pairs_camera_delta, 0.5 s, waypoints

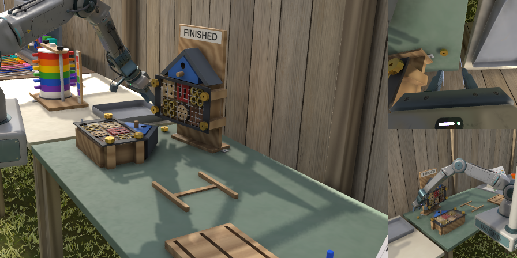R -163 -109 1911, 47 68 56, -57 -25 78, 47. Base. Camera 597, 3 -95 -30

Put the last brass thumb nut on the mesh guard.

position x=+48 y=+62 z=+14 rotation rx=+3.5 ry=+17.1 rz=-2.5 | base forward=+0 left=+0 turn_left=+0.0
